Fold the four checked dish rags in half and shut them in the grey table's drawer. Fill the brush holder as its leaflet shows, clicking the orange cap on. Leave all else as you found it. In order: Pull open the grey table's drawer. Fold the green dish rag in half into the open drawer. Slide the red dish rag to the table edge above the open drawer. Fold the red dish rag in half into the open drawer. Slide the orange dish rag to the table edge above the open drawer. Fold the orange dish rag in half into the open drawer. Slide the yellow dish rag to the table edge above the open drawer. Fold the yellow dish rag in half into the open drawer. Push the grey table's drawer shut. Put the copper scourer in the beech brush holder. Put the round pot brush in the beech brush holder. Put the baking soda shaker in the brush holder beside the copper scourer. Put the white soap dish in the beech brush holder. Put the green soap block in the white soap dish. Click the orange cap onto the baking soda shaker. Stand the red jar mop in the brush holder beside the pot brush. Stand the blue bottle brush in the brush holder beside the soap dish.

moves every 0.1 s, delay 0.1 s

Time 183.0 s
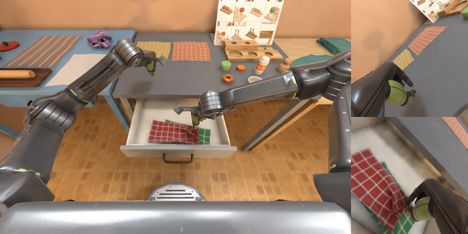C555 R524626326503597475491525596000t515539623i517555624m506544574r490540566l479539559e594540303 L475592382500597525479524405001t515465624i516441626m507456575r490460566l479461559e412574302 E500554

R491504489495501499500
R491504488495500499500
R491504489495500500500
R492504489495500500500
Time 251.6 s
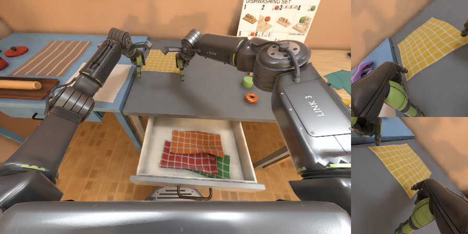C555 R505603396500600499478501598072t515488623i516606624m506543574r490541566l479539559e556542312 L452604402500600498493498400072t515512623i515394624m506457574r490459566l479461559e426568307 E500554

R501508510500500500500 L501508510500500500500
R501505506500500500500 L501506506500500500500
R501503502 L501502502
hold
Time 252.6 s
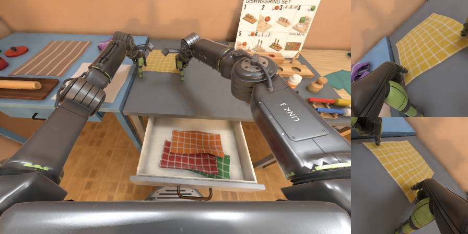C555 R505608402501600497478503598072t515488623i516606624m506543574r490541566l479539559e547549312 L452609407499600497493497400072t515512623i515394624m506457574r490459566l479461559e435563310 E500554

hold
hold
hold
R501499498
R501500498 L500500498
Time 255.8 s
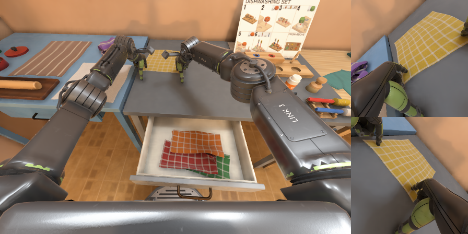C555 R507617403500600498479502598072t515488623i515606624m506543574r490541566l479539559e548557313 L455618409500600498492498400072t515512623i515394623m506457574r490459566l479461559e436571311 E500554

hold
hold
Li500502500
R501501496 L500501496
R501501494 L500501494
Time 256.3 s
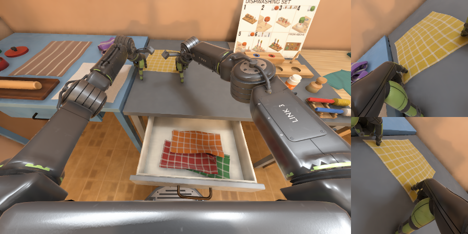C555 R507617403500600498479502598072t515488623i515606624m506543574r490541566l479539559e548557313 L455618409500600498492498400072t515512623i515394623m506457574r490459566l479461559e436571311 E500554

R501501491 L500501491i500503501
R501500488498501500500i500498501 L500501488i500506502
R500500485 L500501485i500509503
R500500484i500495502 L499501483498501500500i501511504
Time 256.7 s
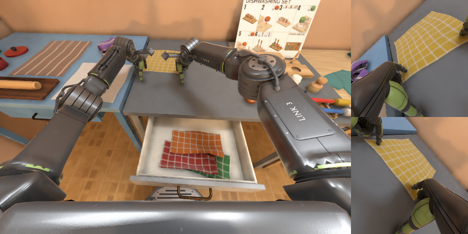C555 R505611399500600497479503598073t515488623i515609622m506543574r490541566l479539559e551548312 L452612404500600498493498400073t515512623i515392622m506457574r490459566l479461559e431568308 E500554

R500500484 L499501483i501512504
R500500484499501500500i501494502 L500502483498501500500i501514504
R501501484i501494502 L499502483i501513503
R500501484i501493502 L499502483i501513503
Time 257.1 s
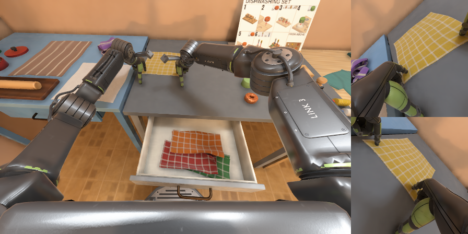C555 R507617394500600498481502598073t515488623i515608623m506543574r490541566l479539559e559551313 L455618400500600498491498400071t515512623i515396624m506457574r490459566l479461559e425580306 E500554

R500501485498501500500 L499503483497501500500
R499500485i501493503 L499503483i501510502
R499501485i501493503 L499502482
R500501485498500499500 L499502482497501500500
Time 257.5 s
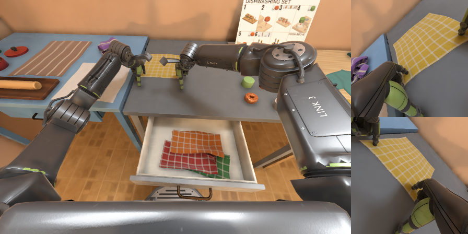C555 R507617388500600497482503598073t515488623i515608623m506543574r490541566l479539559e563547313 L454618394500600498490498400069t515512623i515399625m506457574r490459566l479461559e420583303 E500554

R499501485i501491503 L499502483
R499501485498501500500 L499502484
R499501485 L499502484498501501500i500509502
R499501485 L498502483
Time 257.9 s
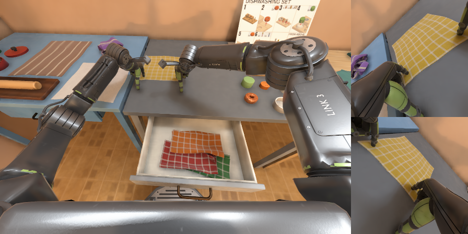C555 R506617383500600496483504599072t515488623i515606624m506543574r490541566l479539559e565545312 L454618388500600497489497401069t515512623i516400625m506457574r490459566l479461559e416586300 E500554

R499501485498500499500 L498502483498501500500
R499501485498501499500i501493502 L498502483497501500500
R499501486 L499502484
R499501488 L499502485
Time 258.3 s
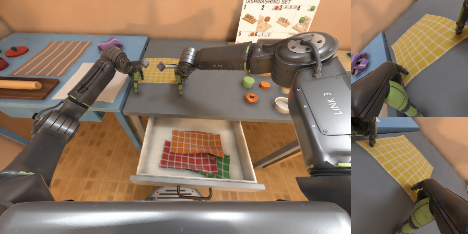C555 R505617378501600496484504599071t515488623i515605624m506543574r490541566l479539559e567543312 L453617382500600496488496401068t515512623i515401625m506457574r490459566l479461559e411588297 E500554

R499501490498500500500 L499502487
R499501491 L499502490498501500500
R499501493 L499502492
hold
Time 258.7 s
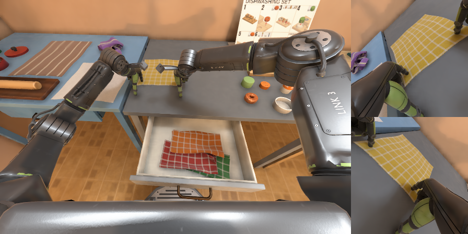C555 R505617375501600495485505599071t515488623i515605624m506543574r490541566l479539559e568541311 L453617378500600496487496401068t515512623i515401625m506457574r490459566l479461559e409589295 E500554

R500501497i501493502
Ri501492502
Ri501491502 Li501508502
Ri501491502
Ri500491502
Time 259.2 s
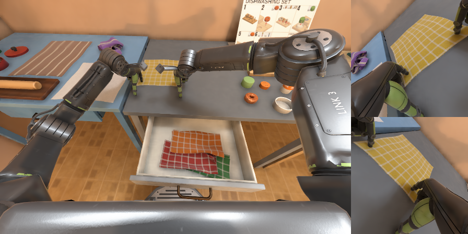C555 R505617374501600495485505599070t515488623i516602624m506543574r490541566l479539559e568541311 L452617378500600496487496401068t515512623i515401626m506457574r490459566l479461559e408589295 E500554

Ri500491503
Ri500490503
hold
L500502498i500507501
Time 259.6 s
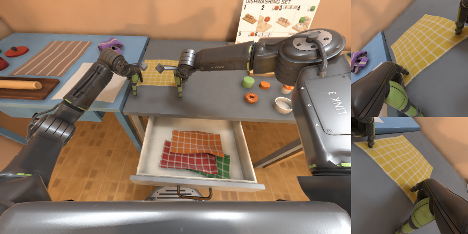C555 R505616375500600495484505599069t515488623i515600626m506543574r490541566l479539559e568541311 L452617378500600496487496401068t515512623i516401626m506457574r490459566l479461559e408589295 E500554

Ri501493501
R501502497
Ri501495501
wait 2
Ri500494501 Li500507502
hold
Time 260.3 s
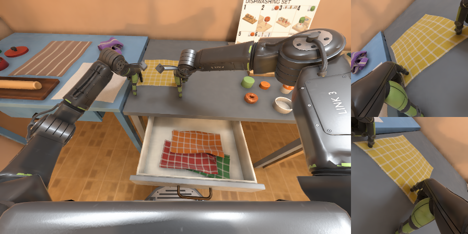C555 R505616374501600495484505599069t515488623i516600625m506543574r490541566l479539559e569541311 L452617378500600496487496401068t515512623i516401625m506457574r490459566l479461559e408589295 E500554

hold
Ri500493502
Li500506501
Ri501492502 Li500505501
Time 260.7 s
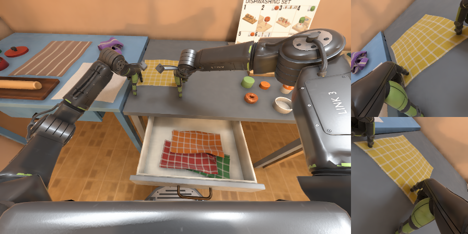C555 R505616374501600495484505599068t515488623i515599625m506543574r490541566l479539559e569541311 L452617378500600496487496401068t515512623i515402626m506457574r490459566l479461559e408589295 E500554

Li500504501
Ri501493501
Ri500494501 Li500504500
Ri500495501 L500502498i500503500
R500501498 Li500502500
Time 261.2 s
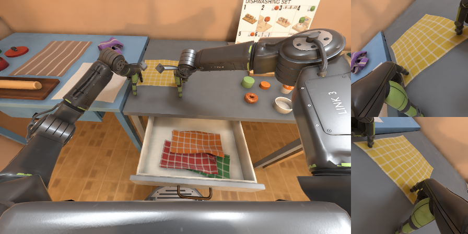C555 R505616375500600495484505599068t515488623i516598626m506543574r490541566l479539559e569541311 L452617378500600495487496401068t515512623i515401625m506457574r490459566l479461559e408589295 E500554

Li500503501
Li500504501
R501502498
Li500505501
hold
Li500505501
Li500506501
Ri501496501
hold
R501501498i500496501 Li500507502
hold
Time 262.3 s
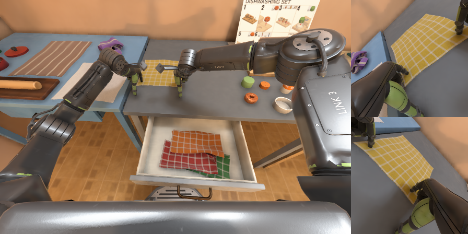C555 R505616375500600495484505599068t515488623i516598626m506543574r490541566l479539559e569541311 L452617378500600495487495401068t515512623i515401625m506457574r490459566l479461559e408589295 E500554

Li500508502
Ri500496501
Ri500497500 Li500507501
Li500506501
Ri500498500
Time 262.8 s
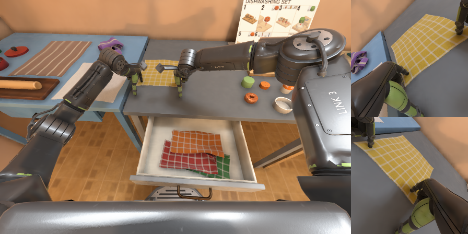C555 R505616374501600495484505599068t515488623i515598626m506543574r490541566l479539559e569541311 L452617378500600496487496401068t515512623i515402626m506457574r490459566l479461559e408589295 E500554

hold
Ri500497501
Ri500496501 Li500505501
Ri500495501
hold
Ri500495501
hold
Ri500495501
Ri500494501
hold
Li501505501
hold
Ri500494502
hold
R501502498
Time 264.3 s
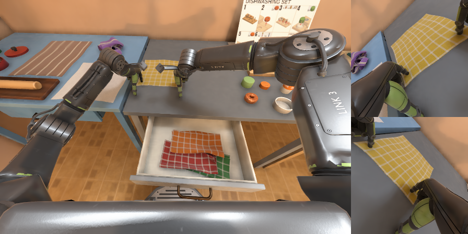C555 R505616374501600495484505599067t515488623i515597626m506543574r490541566l479539559e569541311 L452617378500600495487495401068t515512623i516402626m506457574r490459566l479461559e408589295 E500554

R501502498i501495501 Li500506501
Ri501497500
Ri501498500
Ri500499500 Li500507502
hold
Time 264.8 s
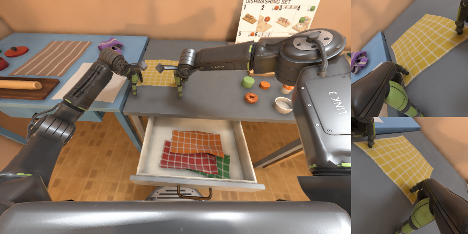C555 R505616375501600495484505599067t515488623i516597626m506543574r490541566l479539559e569541311 L452617378500600495487495401068t515512623i516402625m506457574r490459566l479461559e408589295 E500554

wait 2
Li500506501
Li500505501
Li500504501
Li500504500
Li500503500
Li500503500
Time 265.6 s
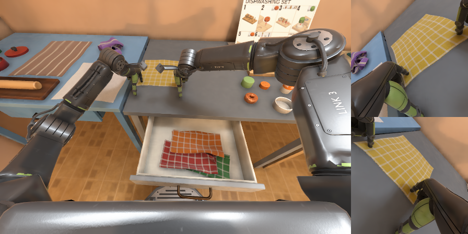C555 R505616374501600495484505599068t515488623i515598626m506543574r490541566l479539559e569541311 L452617378500600495487496401068t515512623i515402626m506457574r490459566l479461559e408589295 E500554

hold
Li500504501
Li500505501
hold
Li500506502
Li500507502
hold
Ri501498500
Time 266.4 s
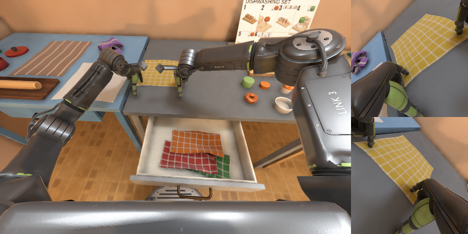C555 R505616374501600495484505599068t515488623i515598626m506543574r490541566l479539559e569541311 L452617378500600495487495401068t515512623i515402626m506457574r490459566l479461559e408589295 E500554

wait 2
Li500505501
Ri500497501
Ri500496501 Li500504501
Ri500495501
Ri500495501
Ri500495501 Li500503500
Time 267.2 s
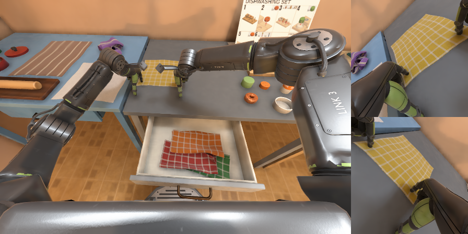C555 R505616375501600495484505599068t515488623i516598625m506543574r490541566l479539559e569541311 L452617378500600495487495401068t515512623i515402626m506457574r490459566l479461559e408589295 E500554

R500502498i500494502
Li500502500
L500502498
R501502498i501495501 Li500504501
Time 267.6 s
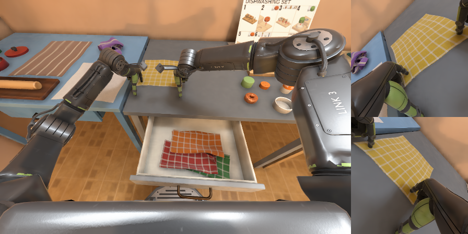C555 R505616375500600495484505599067t515488623i515597626m506543574r490541566l479539559e568541311 L452617378500600495487495401068t515512623i515401625m506457574r490459566l479461559e408589295 E500554

Ri501496501
Ri501497500 Li500505501
Ri501498500 Li500505501 B497499500
Ri501499500 Li500506502 B488496499
Ri500498500 B473491498
Ri500495501 Li502509502 B459487497
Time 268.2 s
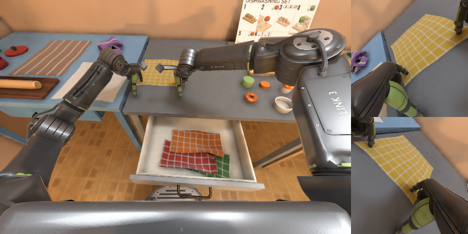C555 R505616374501600495484505599069t515488623i516601625m506543574r490541566l479539559e569541309 L453618377500600496487496401069t515512623i514399625m506457574r490459566l479461559e409589293 E500554

Ri500491502 B450484497
Ri500489503 Li503513503 B449484497
Ri500491502 Li502508502 B455485497
Ri499498501 B466489497
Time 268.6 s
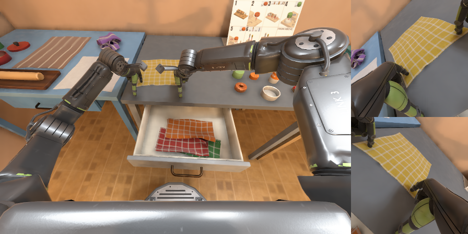C555 R505612373501600495483505598067t515488623i516597626m506543574r490541566l479539559e570537312 L453613376500600496489496401066t515512623i515404626m506457574r490459566l479461559e409585293 E500554

Ri499509498 B482494499
Ri500511497 Li501503501
Ri500509497
Li501500500
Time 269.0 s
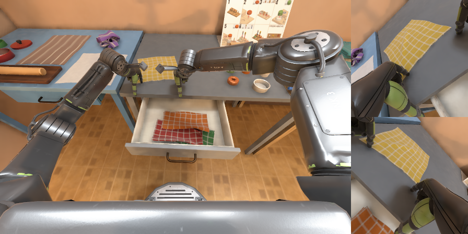C554 R506611380501600494483506598070t515488623i515602625m506543574r490541566l479539559e570537318 L453612383500600495488495401066t515512623i516406627m506457574r490459566l479461559e410584300 E500554

Li500495499
Ri500504499 Li499492498
Li499492498
Li499491498
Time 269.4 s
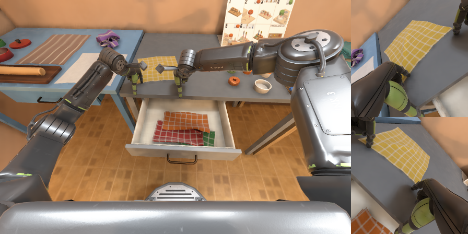C554 R504611376501600494484506599072t515488623i515606623m506543574r490541566l479539559e568535314 L452611380500600496487496401064t515512623i517409627m506457574r490459566l479461559e408583297 E500554

Li498491498
Ri500499500 Li498491498
L500499500500500500500i498491498
L500499500i498491498
Li499495498
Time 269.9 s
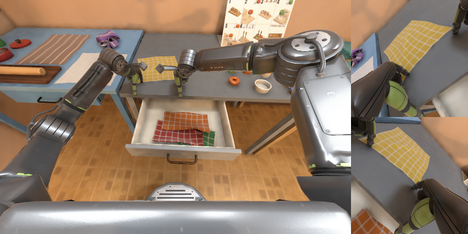C554 R504611377501600494484506599072t515488623i515607623m506543574r490541566l479539559e568535314 L452611380500600496487496401067t515512623i515402626m506457574r490459566l479461559e408583297 E500554

Ri501499500 Li500496499
Ri501497501 Li501495499
Ri501496501
Ri500494502
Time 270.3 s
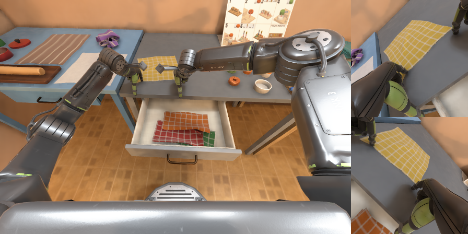C554 R505611376501600494484506599072t515488623i516606623m506543574r490541566l479539559e568535313 L452611379500600495487496401071t515512623i515395624m506457574r490459566l479461559e408583296 E500554

Ri500493502
Ri500492502
Ri500492502
Ri500492502
Ri500492502
Ri500492502
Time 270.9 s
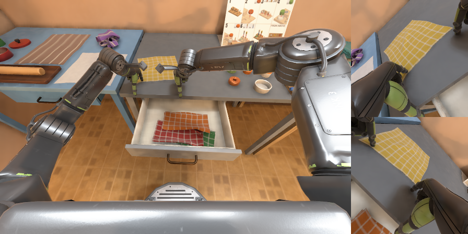C554 R504610376501600495484505599068t515488623i515599625m506543574r490541566l479539559e568535313 L452611379500600495487496401072t515512623i515394624m506457574r490459566l479461559e408583296 E500554

hold
Ri501493502
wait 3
Ri500495501
Ri500496501
Ri500497500
hold
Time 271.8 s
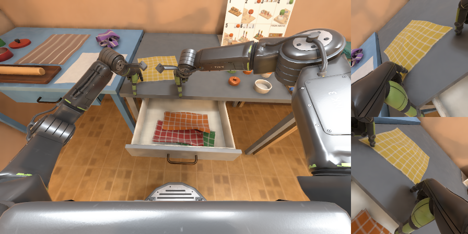C554 R504610376501600495484505599067t515488623i515597626m506543574r490541566l479539559e568535313 L452611379500600495487496401072t515512623i515394624m506457574r490459566l479461559e408583296 E500554

Ri500498500
hold
hold
hold
Ri501496501
hold
hold
hold
Ri500495501
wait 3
R501497499 L501495500
R501493500i500495501 L501491501
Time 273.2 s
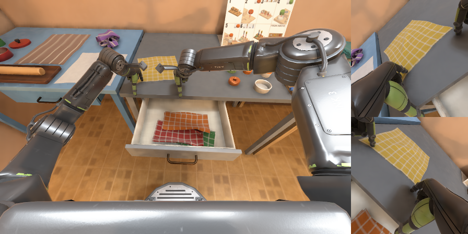C554 R504610376501600495484505599068t515488623i515598626m506543574r490541566l479539559e568535313 L452611379500600495487495401072t515512623i515394624m506457574r490459566l479461559e408583296 E500554

R501489502i500498501 L501490502
R501489502i500509498 L501490502
R500492501i500511497
hold
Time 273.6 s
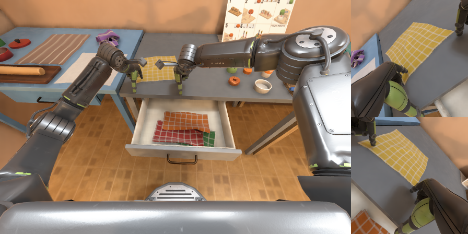C554 R505607377501600494484506599068t515488623i515599626m506543574r490541566l479539559e568534313 L453607380500600495487496401072t515512623i515394624m506457574r490459566l479461559e409581298 E500554

Ri500504499 L500499499
hold
hold
hold
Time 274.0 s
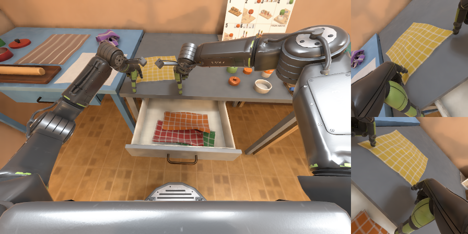C554 R504606377501600494484506599071t515488623i515606624m506543574r490541566l479539559e568533313 L452607380500600495487495401072t515512623i515394624m506457574r490459566l479461559e409581298 E500554

R501499500
hold
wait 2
R500499502t500516501i500489501 L500498501t500484501i500512502
R498499506 L500498503
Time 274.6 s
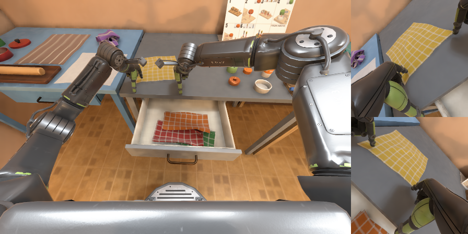C554 R505606378501600494484506599070t515489623i515605624m506543574r490541566l479539559e568534313 L452607380500600495487495401071t515511623i515395624m506457574r490459566l479461559e409581298 E500554

R497498510t500513500i500486500 L500498506500501500500t500487500i500513500
R497498513500501500500t500511500i500487500 L499498507499501500500t500489500i500511500
R497498514499501500500t500512500i500486500 L498497508499501500500t500488500i500511500
R497497514499501500500t500507500i500494500 L499497508t500493500i500511500
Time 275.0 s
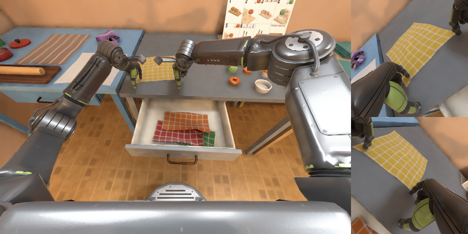C554 R503606383501600493485507599041t515509624i515585625m506543574r490541566l479539559e565535314 L452607383500600494486494401042t515491624i515413625m506457574r490459566l479461559e410580299 E500554

R497497514t500504500i500494500 L499498508500501500500t500496500i500505500
R497498513500501501500t500503500 L499498507499501500500t500497500i500504500
R497498512500501501500t500502500i500496500 L499498507499501500500t500494499i500507499m500500499r500500499
R498498511500501500500t501513498i501487498m500500498r500500498l500500498 L499498506t500498500i500502500m500499500
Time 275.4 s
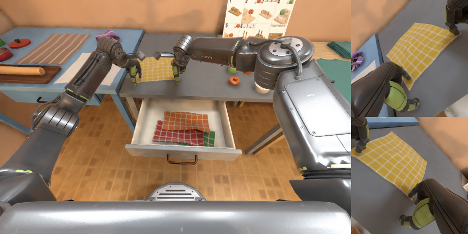C555 R499609387500600492486508599030t515515624i515578625m506543574r490541566l479539559e556542313 L448610385500600493485493401030t515485624i515422625m506457574r490459566l479461559e410582299 E500554

R498499510500501500500t500504500i500496500m499500500r500499500l500499500 L500498506500501500500t500491499i500510499m500500499l500500499
R498498509t499498500i499504500m500500501l500500501 L500498505499501501500t500502500i500498500m500500501l500501500
R499498507500501500500t499494501i499508501r500500501 L500498504499501501500
R499498506 L500498504499501500500l500500501
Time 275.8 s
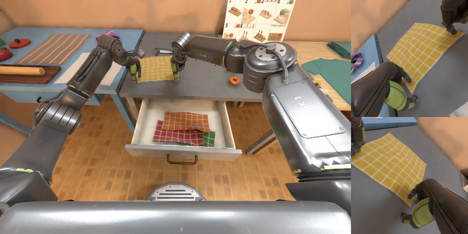C555 R498609392500600491487509599025t515519624i515575625m506543574r490540566l479539559e551545314 L448610388500600491483492402024t515481624i515427625m506456574r490459566l479461559e412580301 E500554

R500499505500501500500 L500498503
R500499503500501500500 L500499503500501500500
R501500502499501500500 L500500502m500500499
R501501501e493510499 L501501501499501500500
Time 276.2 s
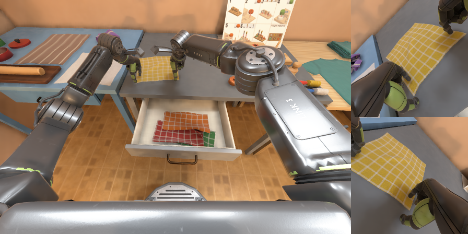C555 R497609394500600491488509599029t515517625i515578625m506543574r490540566l479539560e546547313 L447610390500600491482491402029t515484624i515423625m506456575r490459566l479461560e414578303 E500554

R500505500e496513500 L501503500
R502507500 L501506500
R501508499 L501507500
R501505499 L501505499
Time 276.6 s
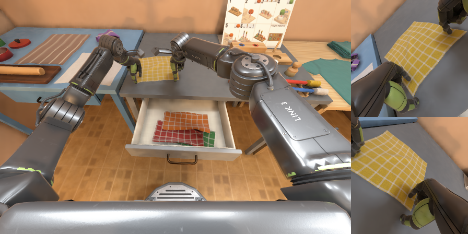C555 R497612395500599490489510599029t515517625i515578625m506543574r490540566l479539560e544551313 L447613391500599490481490402029t515484624i515423625m506456574r490459566l479461560e415578303 E500554

R501503498
hold
L501499499
hold
Ri500499500
